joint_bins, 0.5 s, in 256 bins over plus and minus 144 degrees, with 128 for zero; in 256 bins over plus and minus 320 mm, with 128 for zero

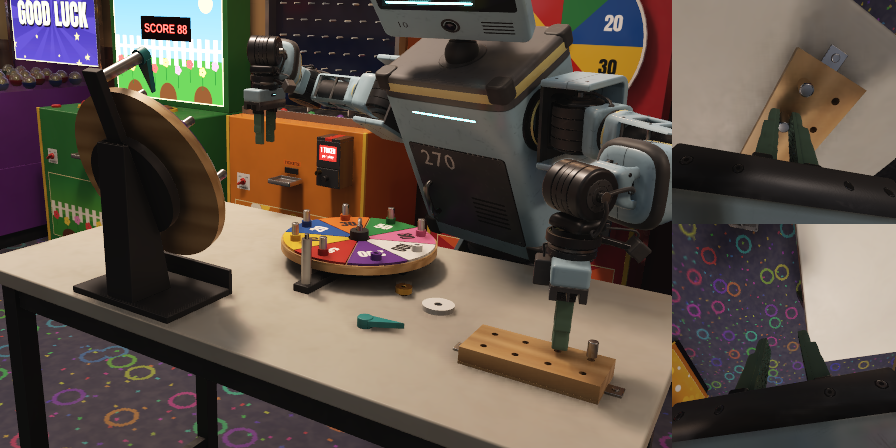R joints 146 99 -93 131 -77 110 -74, 302 -445 1005, 0 0 -100, 94 33 0, 34. L joints 113 74 -86 92 88 -89 -41, 490 503 887, 0 0 -100, 85 53 0, 12. Torso joints 381. Base. Camera 1312 956 1304, -64 -71 -29, -75 66 3

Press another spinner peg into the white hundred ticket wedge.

128 128 128 128 128 128 128 78 131 128 131 134 129 123 133 0 128 128 128 128
